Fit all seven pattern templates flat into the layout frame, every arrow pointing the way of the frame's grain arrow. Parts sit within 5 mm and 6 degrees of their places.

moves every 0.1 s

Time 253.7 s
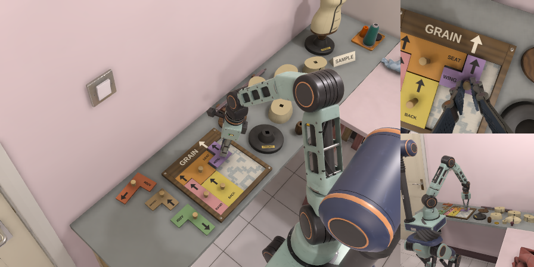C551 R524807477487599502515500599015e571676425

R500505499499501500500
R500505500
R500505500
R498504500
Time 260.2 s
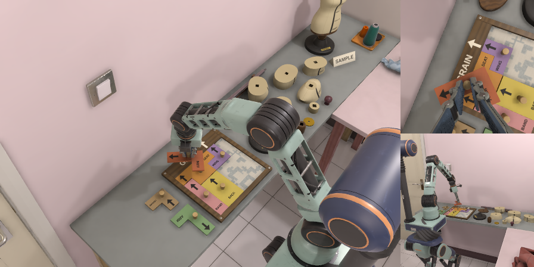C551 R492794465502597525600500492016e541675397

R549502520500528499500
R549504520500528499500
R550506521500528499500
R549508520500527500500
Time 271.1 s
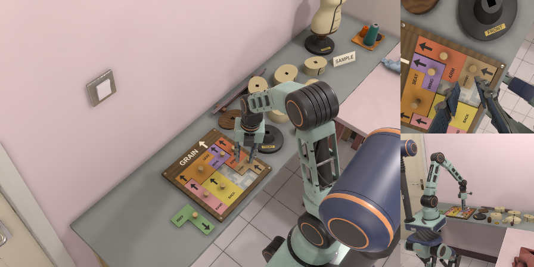C551 R540801463500600500599500490041e562668404

R465499461500513500500
R466500460499513500500
R466500461499513500500
R465500461499513500500
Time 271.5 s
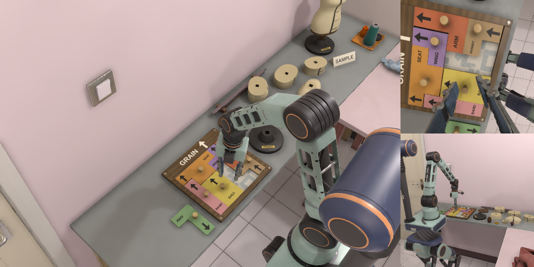C551 R527801448500600500596500473042e560667396

R465501460499514500500
R466501461499514500500
R466502460500513500500
R467503462500513501500
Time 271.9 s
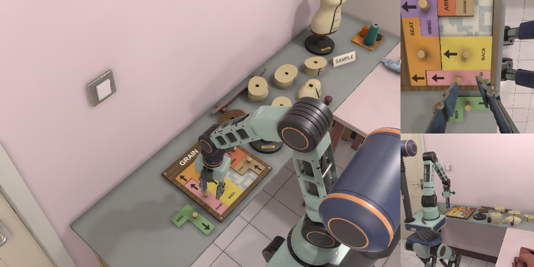C551 R511801431501600500589499454042e555667389

R471504466499512501500
R475505472499510500500
R482506481499506500500
R490507488499504501500
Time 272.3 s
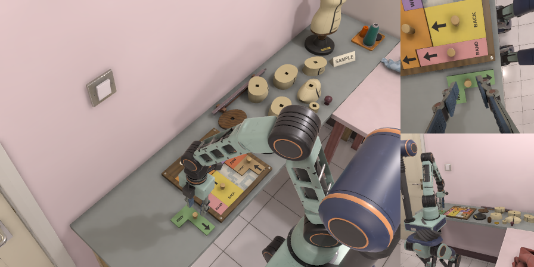C551 R499804416502600500580499440042e550669386

R495504495
hold
hold
R500500500500500500500
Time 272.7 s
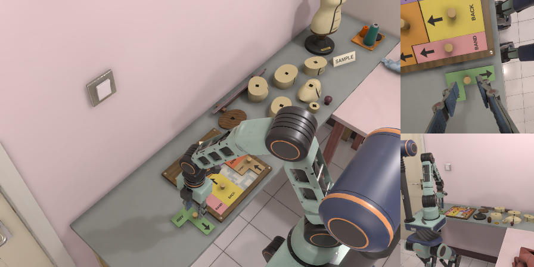C551 R497805415500600499579499439042e549669386

hold
hold
R501511501
R500521502501500500492
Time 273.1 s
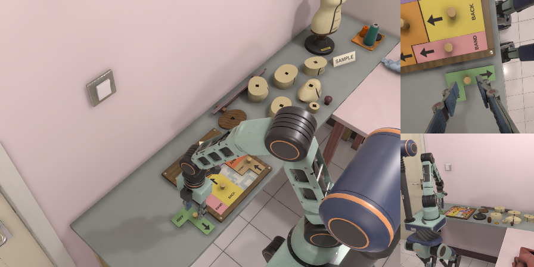C551 R498806415500600500579499439042e547670386

R500520501
R500513500500500500485
R500506500
R500503500500500500473
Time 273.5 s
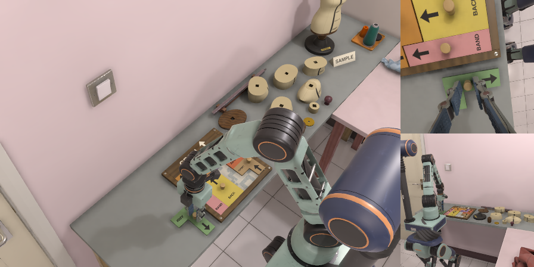C551 R497813415501600500579499439027e543672387

hold
R500501500
R500501500
hold
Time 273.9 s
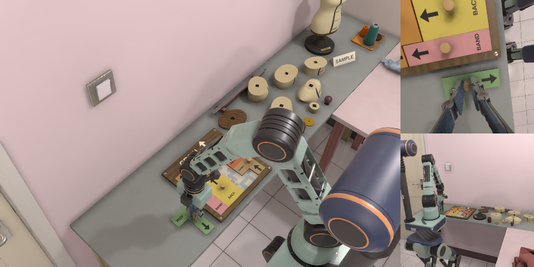C551 R497813415501600500579499439016e542672387

hold
R501490501500498500500
R503480503500494500500
R507472507500484500500
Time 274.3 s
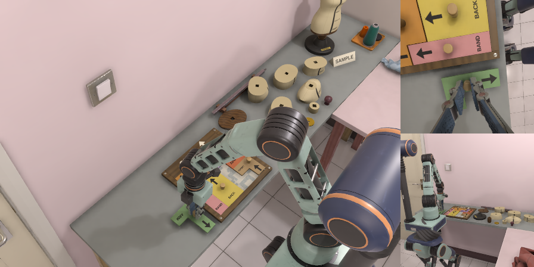C551 R498809416501600500581500442016e546670387

R511471511500473500500
R514475514500466500500
R515482516500463500500
R515488517500462499500
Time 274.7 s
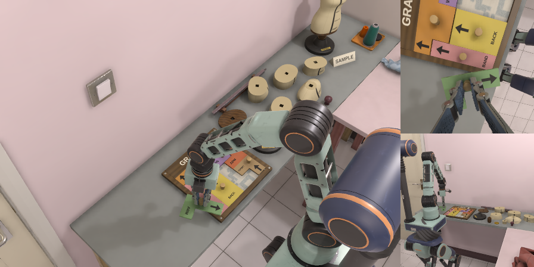C551 R504798421500600500599500486016e557666388

R515492517500462499500
R515494517501461500500
R516495516501461500500
R515497516500461499500
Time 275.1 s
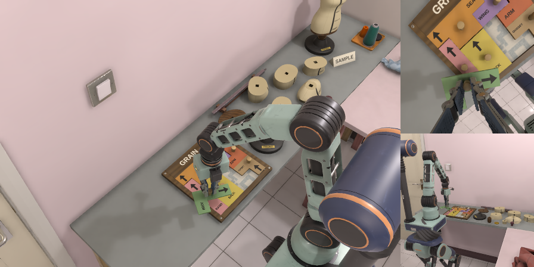C551 R510795429500600501591500542016e562665389

R515499516500461499500
R515500517500461500500
R515499517501462500500
R515500516501462499500
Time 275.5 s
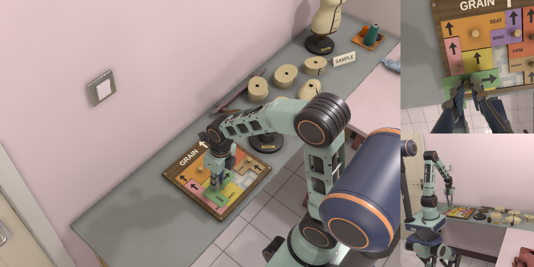C551 R517795436500600500552500585016e565665392

R515501516500461499500
R516502517500461500500
R516503517500461500500
R516504516501461499500
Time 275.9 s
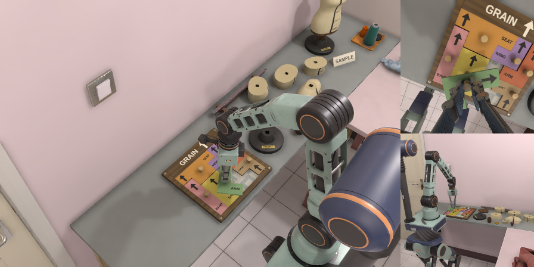C551 R524795443500600500497500600016e567665395

R515506517501461499500
R515508516500461500500
R515510516500462500500
R514514515500466500500
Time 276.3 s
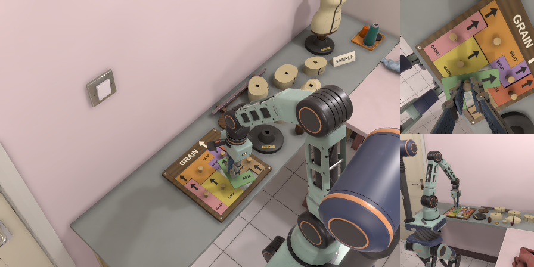C551 R531799450500600500443500582016e567666400

R511518512501472500500
R507519508501482500500
R503516503500490500500
R501509501
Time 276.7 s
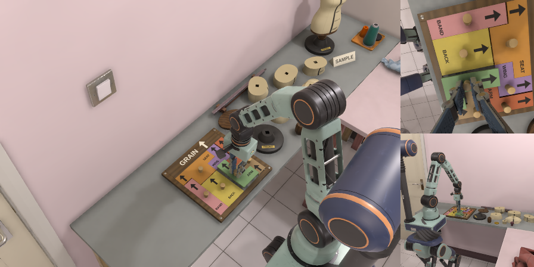C551 R534806453500600500422500563016e566668407

hold
hold
hold
hold
R500502500
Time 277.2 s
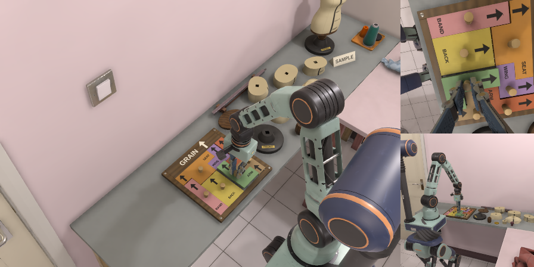C551 R534807454500600500421500561016e566669407

R500504499500500499500
R500506499
R500506499
R500505500
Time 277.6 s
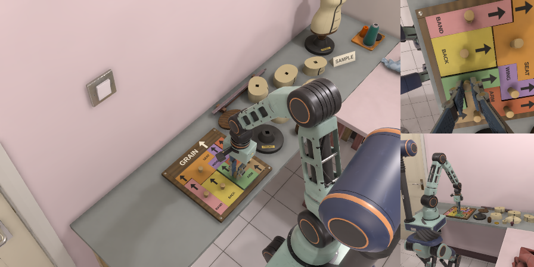C551 R534809453501600500421501561016e564669408

R500504500
R500503500
R500502500
hold
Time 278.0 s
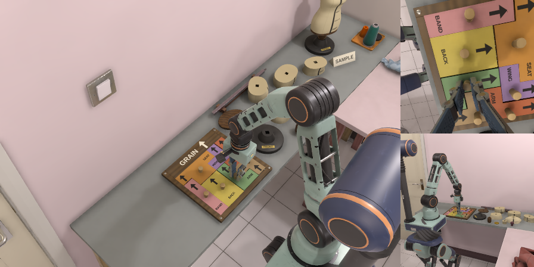C551 R534811453501600500421501561016e564670409

hold
R499500500500500500515
hold
R500500500
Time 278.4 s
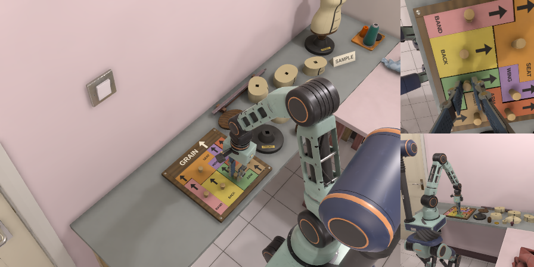C551 R534811453501600500421500561027e564670409

hold
hold
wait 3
R500489500
R500478499
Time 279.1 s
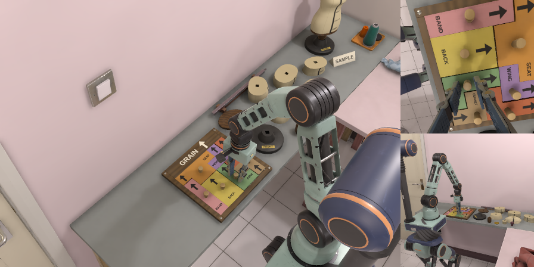C551 R534809453501600500421501561031e565669408

R501471498
R502468498500500500540
R504468498500500500540
R505469497500500500540
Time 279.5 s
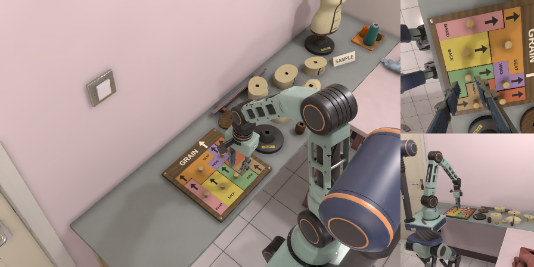C551 R535796452500600501421500561042e571665398

R505473496499500500540
R505477495499500500540
R505482495500500499540
R505487496500500499540
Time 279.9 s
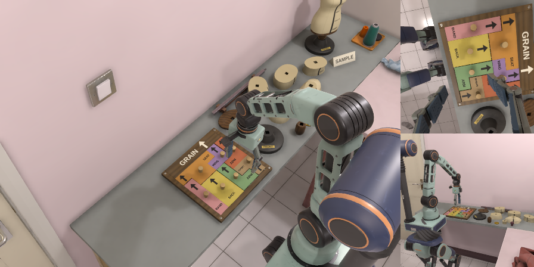C551 R537785450500600500421500561098e576663390

R503493498500500500540
hold
hold
hold
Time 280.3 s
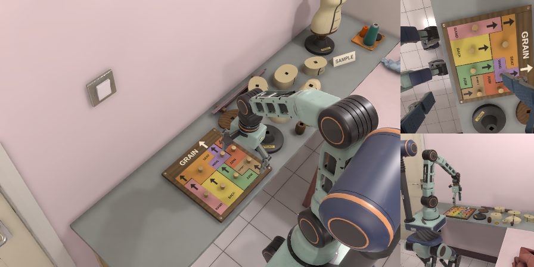C551 R538783450500600501421500561138e577662389

hold
hold
hold
hold
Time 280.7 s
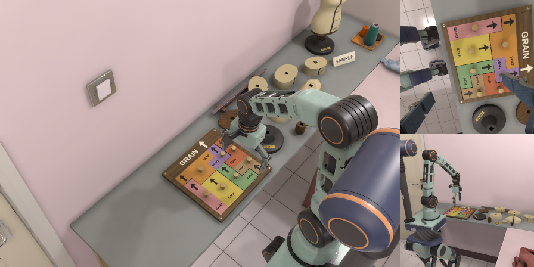C551 R538783450500600500421500561138e577662389

hold
hold
hold
hold
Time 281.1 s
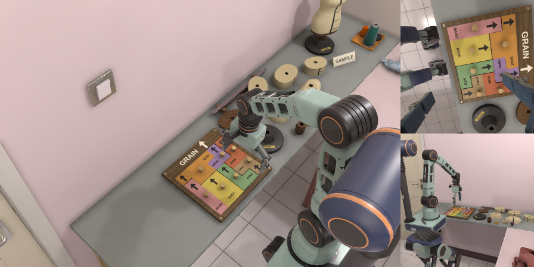C551 R538783450500600500421500561138e577662389

done
